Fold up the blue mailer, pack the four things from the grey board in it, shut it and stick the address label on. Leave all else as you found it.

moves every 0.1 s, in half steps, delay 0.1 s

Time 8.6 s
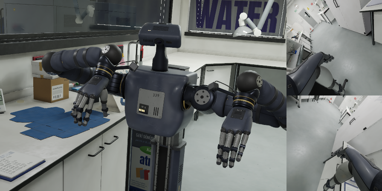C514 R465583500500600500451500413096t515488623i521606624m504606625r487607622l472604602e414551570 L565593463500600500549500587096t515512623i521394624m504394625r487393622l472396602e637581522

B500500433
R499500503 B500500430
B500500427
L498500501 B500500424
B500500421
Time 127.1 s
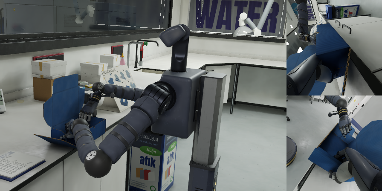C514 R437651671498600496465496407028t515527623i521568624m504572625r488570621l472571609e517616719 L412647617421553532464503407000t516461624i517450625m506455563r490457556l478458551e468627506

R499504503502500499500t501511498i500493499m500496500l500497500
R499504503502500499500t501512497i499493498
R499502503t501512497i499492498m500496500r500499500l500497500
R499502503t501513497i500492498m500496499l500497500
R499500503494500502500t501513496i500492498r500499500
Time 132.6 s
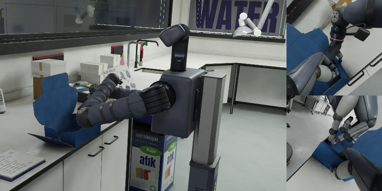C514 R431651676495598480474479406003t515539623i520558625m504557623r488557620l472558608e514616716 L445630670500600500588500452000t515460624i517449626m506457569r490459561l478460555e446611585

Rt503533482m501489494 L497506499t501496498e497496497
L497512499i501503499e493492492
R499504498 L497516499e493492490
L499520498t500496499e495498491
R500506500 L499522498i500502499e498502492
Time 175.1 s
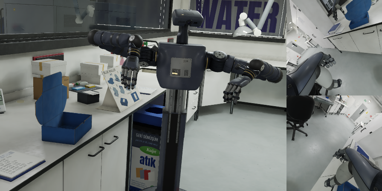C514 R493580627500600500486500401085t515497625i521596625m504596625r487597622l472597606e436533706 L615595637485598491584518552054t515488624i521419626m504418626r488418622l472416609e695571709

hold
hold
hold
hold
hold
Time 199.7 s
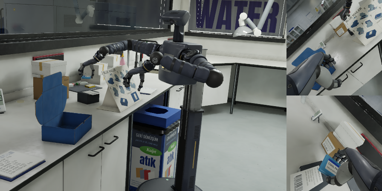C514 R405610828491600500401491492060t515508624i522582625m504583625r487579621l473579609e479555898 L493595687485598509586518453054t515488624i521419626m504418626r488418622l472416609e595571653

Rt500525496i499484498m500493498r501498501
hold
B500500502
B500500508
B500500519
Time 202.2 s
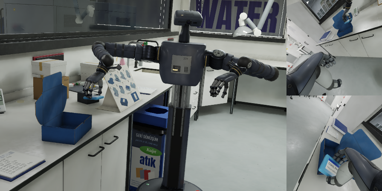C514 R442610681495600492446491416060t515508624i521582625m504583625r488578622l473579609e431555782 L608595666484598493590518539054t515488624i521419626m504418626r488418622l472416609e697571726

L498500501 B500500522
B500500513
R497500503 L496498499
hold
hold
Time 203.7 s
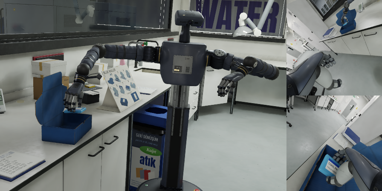C514 R418623655499600493476492403060t515508624i521582625m504583625r488578622l473579609e435557758 L616595668484598492587518546054t515488624i521419626m504418626r488418622l472416609e701571735

R463574449499494503500
R485592473
R496590493
R500578500
R501560502
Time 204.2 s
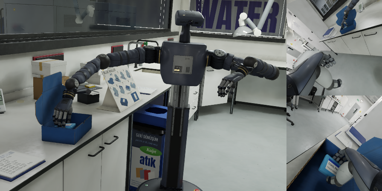C514 R409643644499600492482492402060t514508624i521582625m504583625r488578622l473579609e444572741 L616595668484598492587518546054t515488624i521419626m504418626r488418622l472416609e701571735

R500544500
R500526500
Rt502525497i500488499m500496500r500496499
Rt502526496i500486498m500493500l500497500
Rt502524496r500497499
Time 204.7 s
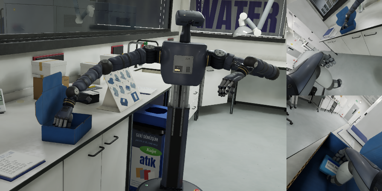C514 R409652645498599490482490402055t515512624i521580625m505583625r488577622l473579609e447579738 L617595669484598492587518546054t515488624i521419626m504418626r488418622l472416609e701571735

Rt502522497r500497500
Rt501511499i500493499m500496499r500499500l500501500
Rt499500500i500501500m500501500r500502500l500502500
Rt500499500i500502500m500502500r500504500l500504500
Rt500498500i500503500m500504500r500505500l500504500
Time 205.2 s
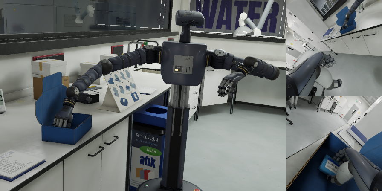C514 R409652645498599489482489402055t515512624i521580625m505583625r488573621l473577609e447579739 L617595669484598492587518546054t515488624i521419626m504418626r488418622l472416609e701571735

Rt500497500i500505501m500505501r500505500l500505500
Rt500492500i500509501m500509501r500512500l500511499
Rt500494500i500511501r500511500
Rt500497500i500512500m499501500
Ri500509499
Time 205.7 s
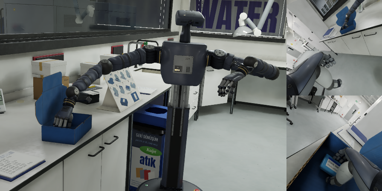C514 R409652645498599490482489402070t515504625i521586626m505591625r488587621l473591608e447579739 L617595669484598492587518546054t515488624i521419626m504418626r488418622l472416609e701571735

hold
R503490501
R503464501i500496500m500498501
R500426500
R498390501t500499500i500498500m500502500r500503500l500502500e472430526
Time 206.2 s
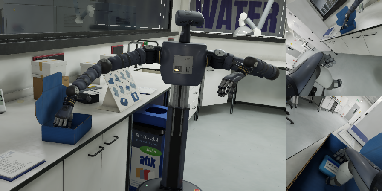C514 R409649644498600491482491402073t515504624i521594625m504590625r488589621l473592608e445576740 L616595668484598492587518546054t515488624i521419626m504418626r488418622l472416609e701571735

R510388518502502499500t500497500i500502501m500504500r500504500l500503499e468420546
R530412547502506499500
R549436562500510500500i500501500
R569452560499514498500
R586462552501518497500
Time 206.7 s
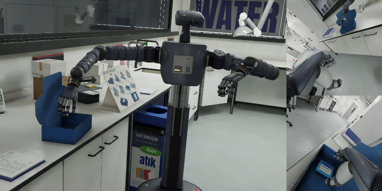C514 R415624652497600491478491403077t515501625i521593626m504593626r488593621l473594607e436558756 L616595668484598492587518546054t515488624i521419626m504418626r488418622l472416609e701571735

R598464551502522499500
R606460555502524499500
R607458558500526500500
R602460556500524500500
R566474536502516499500
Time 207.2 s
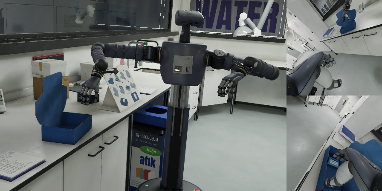C514 R441613668496600491458490410077t515501625i521593625m504593626r488593621l473594607e432556772 L616595668484598492587518546054t515488624i521419626m504418626r488418622l472416609e701571735

R523492514
hold
hold
hold
B500500497
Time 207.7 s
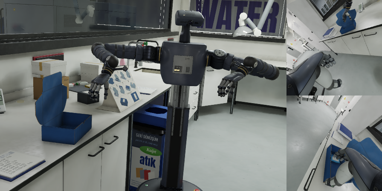C514 R449610672495600492452491413077t515501625i521593625m504593626r488593621l473594607e432556773 L616595668484598492587518546054t515488624i521419626m504418626r488418622l472416609e701571735

B500500489
B500500479
B500500470
R496500501 L496500499 B500500462
R497500503 B500500454
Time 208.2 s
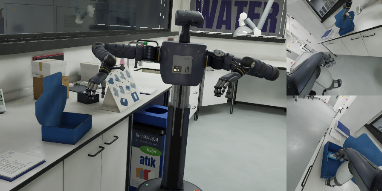C514 R443610679495600493447491416077t515501625i521593625m504593626r488593621l473594607e432556780 L609595666484598493590518541054t515488624i521419626m504418626r488418622l472416609e697571728

B500500447
B500500440
R498500501 L498498501 B500500435
B500500430
R499500503 B500500426
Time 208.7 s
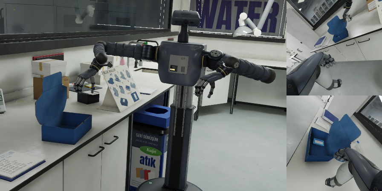C514 R422610709494600494431491429077t515501625i521593625m504593626r488593621l473594607e432556810 L582595661483598496596518521054t515488624i521419626m504418626r488418622l472416609e681572703

B500500422
L501500502 B500500420
B500500419
B500500419
B500500420
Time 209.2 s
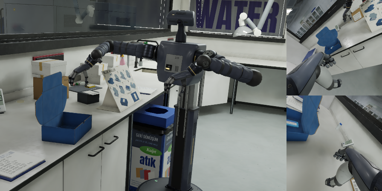C514 R404610757492600496413491452077t515501625i521593625m504593626r488593621l473594607e444556851 L543595664482598502598518492054t515488624i521419626m504418626r488418622l472416609e650572675

B500500422
B500500425
B500500428
B500500433
B500500438
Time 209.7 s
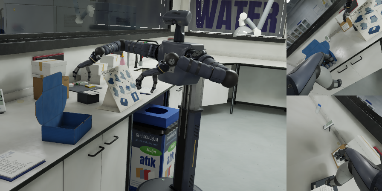C514 R401610808491600498403491479077t515501625i521593625m504593626r488593621l473594607e466556886 L507595679484598507592518464054t515488624i521419626m504418626r488418622l472416609e612572657

B500500445
B500500452
R499500498 B500500460
B500500467
L501500497 B500500476
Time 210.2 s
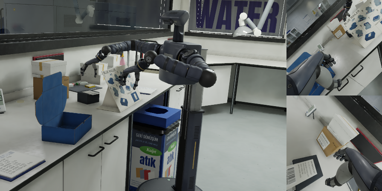C514 R408610842491600500400491499077t515501625i521593625m504593626r488593621l473594607e487556905 L486595694485598510582518446054t515488624i521419626m504418626r488418622l472416609e585572652

R501498497 B500500485
R501498496 L503500497 B500500494
hold
hold
hold
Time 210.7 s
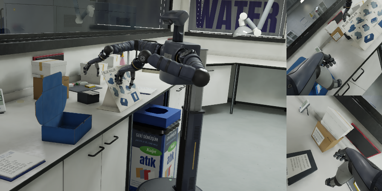C514 R411610850491600501400491505077t515501625i521593625m504593626r488593621l473594607e493556909 L481595698486598511580518442054t515488624i521419626m504418626r488418622l472416609e578571652

hold
R501504554500516500500
R501508609500532500500
R503510629498538501500
R503510629500536500500
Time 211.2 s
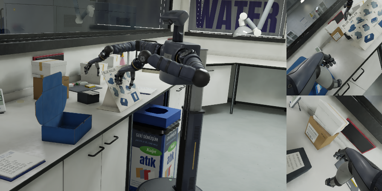C514 R411611861491600502402491516077t515501625i521593625m504593626r488593621l473594607e498558912 L481595698486598511580518442054t515488624i521419626m504418626r488418622l472416609e578571652

R496514627500534500500
R486516622500528500500
R477520619501520497500
R471524620501516497500
R467526622500514500500
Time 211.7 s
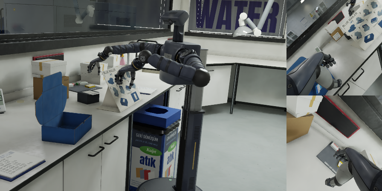C514 R408615895493600503410492543077t515501625i521593625m504593626r488593621l473594607e508561917 L481595698486598511580518442054t515488624i521419626m504418626r488418622l472416609e578571652

R465526620501512502500
R466524618500512500500
R466524618500512500500
R466526618500512500500e450492476
R468524611502512499500e438494469
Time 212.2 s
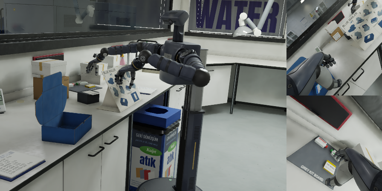C514 R400622928494600503416494554077t515501625i521593625m504593626r488593621l473594607e502560914 L481595698486598511580518442054t515488624i521419626m504418626r488418622l472416609e578571652

R480512569503508501500e457496476 Le499498498
R493504523
hold
hold
hold
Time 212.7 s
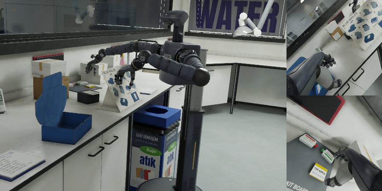C514 R395625944495600504419493559077t515501625i521593625m504593626r488593621l473594607e494559910 L481595698486598510580518442054t515488624i521419626m504418626r488418622l472416609e578571651

hold
R493552492i500499500m500499500
R489600485501498502500
R491604486503498503500
R495584491
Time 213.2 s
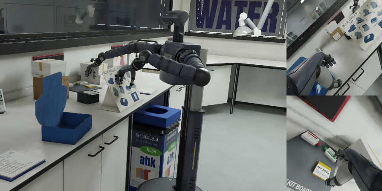C514 R394636942494600504419493558077t515501625i521593625m504592626r488593621l473594607e490562907 L481595698486598511580518442054t515488624i521419626m504418626r488418622l472416609e578571651

R499564498
R500548500t500504500i500495500m500496500r500495500l500496501
R500526500i500494500m500495500r500494500l500495502
Rt500504500i500494500m500495500r500494500l500495501
Rt501505500i500494500m500495500r500495500l499497500
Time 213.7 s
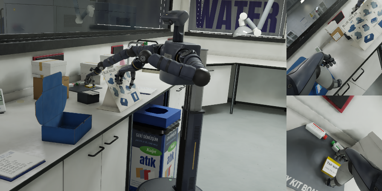C514 R394652941493600505419491558072t514502624i521588625m504589626r488589621l473589609e484569902 L481595698486598511580518442054t515488624i521419626m504418626r488418622l472416609e578571651

Rt501505500i500495500m500495500r500495500l499497500
Ri500495500m500495500r500495500l500496500
Rt501507500i500495500m500495499r500495500l500495500
Ri500495500m500495499r499495500
Ri500495500m500495500r499495500l500496500
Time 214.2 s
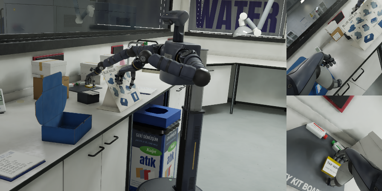C514 R394652941493600505419492558062t514504624i521580625m504581625r488581621l473583609e484569902 L481595698486598511580518442054t515488624i521419626m504418626r488418622l472416609e578571651

Rt501508500i500495500m500496500r500495500l500496500
Ri500495500m500496500r500495500l500496500
Rt501508501i500495500m500495500r500495500l500496500
Rt501508501i500495500r500495500l500496500
Rt501504500i500501500m500496500r500495500l500496500
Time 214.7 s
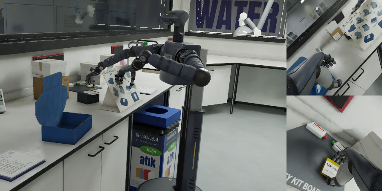C514 R394652941493600505419492558054t514505624i521573625m504574625r487574621l472576609e484569902 L481595698486598511580518442054t515488624i521419626m504418626r488418622l472416609e578571651

Rt501504500i500499500m500501500r501500500l500494500
Rt501513500i500495499m500499499r500499500
R499506503t502523499i500490498m500496499r500498500
Rt502528497i500488497m500494498r500497499
Rm500495499r500496499
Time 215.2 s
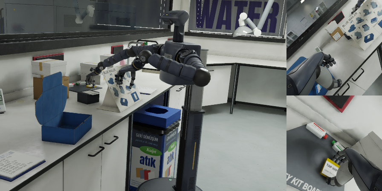C514 R394652941493600505419492558051t514506624i521571625m504572625r487572622l472569609e484569902 L481595698486598511580518442054t515488624i521419626m504418626r488418622l472416609e578571651

R497498503t502528497i500487497m500493499l500498500
R497488503
R497470503
R501450502i499486497
R502428499
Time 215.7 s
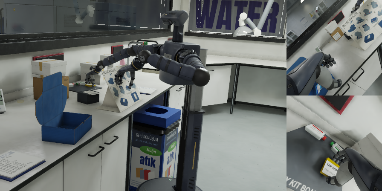C514 R393648942493600505419491558049t515508624i521571625m504572626r487571621l472567609e485567903 L481595698486598510580518442054t515488624i521419626m504418626r488418622l472416609e578571651

R501420497
R502448499
hold
hold
Rt500526497m501492497
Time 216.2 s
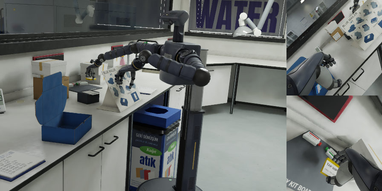C514 R394635941493600505419491558049t515508624i521572626m504572626r487570621l472567609e491562908 L481595698486598511580518442054t515488624i521419626m504418626r488418622l472416609e578571651

hold
hold
R502498499
R502498499
hold
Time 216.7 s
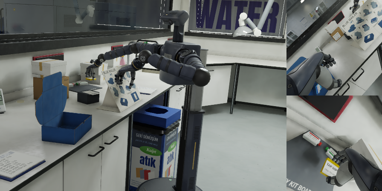C514 R394635941493600505419491558049t515508624i521571626m504572625r487570621l472567609e491562908 L481595698486598511580518442054t515488624i521419626m504418626r488418622l472416609e578571651

hold
hold
R513476454
R525450406
R529436386
R531438385
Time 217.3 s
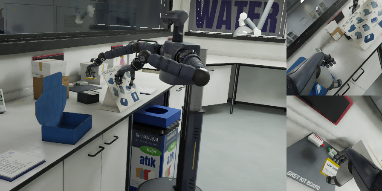C514 R395632935493600505419491558049t515508624i521571626m504572625r487570621l472567609e497560912 L481595698486598511580518442054t515488624i521419626m504418626r488418622l472416609e578571651

R528444384499494498500
R528454384499490498500
R531466381499482498500
R537472379497474499500t499526496r501498500
R541476378497472499500
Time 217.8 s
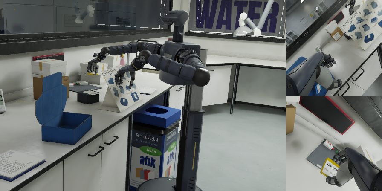C514 R404616900492600505415491552049t515508624i521571626m504572625r487570621l472567609e504560915 L481595698486598511580518442054t515488624i521419626m504418626r488418622l472416609e578571651

R536478375499470498500
R520484372500464500500
R505490370499460498500
R499494370499458498500e452482473
R499494379497460499500e449478472 Le498506501
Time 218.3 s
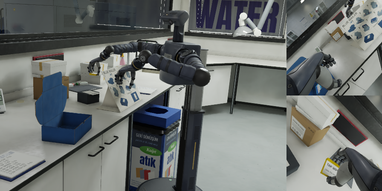C514 R411611866491600503403491523049t513508624i521571626m505572626r488571621l472567609e500559913 L481595698486598511580518442054t515488624i521419626m504418626r488418622l472416609e578571651

R501496424498476501500
R501498477500492500500
Rt501526497m500491497
R501500504
hold
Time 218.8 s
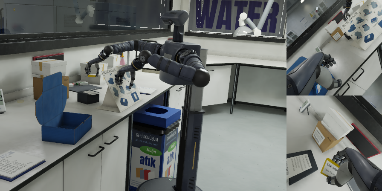C514 R411610849491600501400491504049t513508624i521571626m504572626r488571621l472567609e493556909 L481595698486598511580518442054t515488624i521419626m504418626r488418622l472416609e578571652

hold
R497500499
hold
hold
Rt502526497
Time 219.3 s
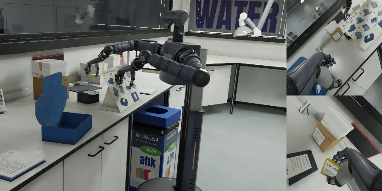C514 R411610849492600501400491505049t514508624i521571626m504572626r488571621l472567609e493556909 L481595698486598511580518442054t515488624i521419626m504418626r488418622l472416609e578571652

hold
hold
B500500502
B500500508
B500500518
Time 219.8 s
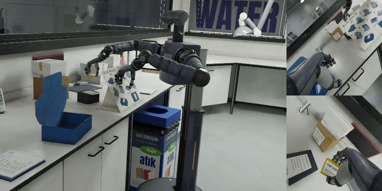C514 R411610849492600501400491504049t514508624i521571626m504572626r488571621l472567609e492556909 L481595698486598511580518442054t515488624i521419626m504418626r488418622l472416609e578571652

B500500529
R499498496 L503500497 B500500538
B500500546
R501500496 L501500497 B500500553
R501500497 B500500560
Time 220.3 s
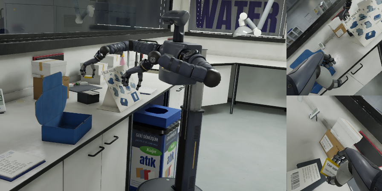C514 R405610830492600499401491493049t514508624i521571626m504572626r488571621l472567609e479556899 L493595688485598509586518452054t515488624i521419626m504418626r488418622l472416609e595571653

L502500499 B500500566
B500500572
R501498497 B500500576
B500500578
B500500579
